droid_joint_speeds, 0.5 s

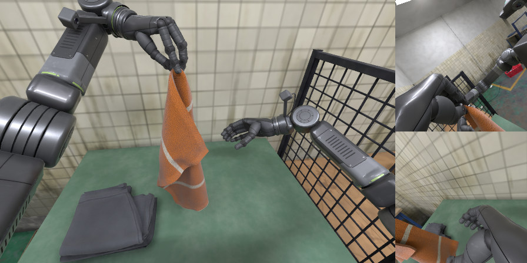R joints 57 49 -42 85 111 -62 31, 525 -169 1154, -29 84 -46, 96 25 -14, 70, tips 15 4 124, 21 89 125, 4 89 125, -13 90 122, -27 89 109. L joints 100 3 -35 32 124 -109 -58, 469 -3 1404, -29 -50 -82, 41 71 -57, 0, tips 13 -41 124, 22 -52 126, 3 -48 126, -12 -47 122, -27 -48 109. Torso joints 392. Base. Head -6 34. Camera 82 -11 1502, 82 -8 -57, -10 -99 0

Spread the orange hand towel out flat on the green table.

[0.48, -0.21, -0.31, -0.17, 0.21, -0.37, -0.26, 0.28, 0.000, 0.000, 0.000, 0.000, 0.000, 0.000, 0.000, 0.000, 0.000, 0.000, 0.000, 0.000, 0.000, 0.000, 0.000, 0.01, 0.00, 0.00, -0.01, 0.00, 0.00, 0.00, 1.00, 0.000, 0.000, 0.000, 0.000, 0.000, 0.000, 0.000, 0.000, 0.000, 0.000, 0.000, 0.000, 0.000, 0.000, 0.000, -0.002, 0.000, 0.000, 0.000, 0.00, 0.00]
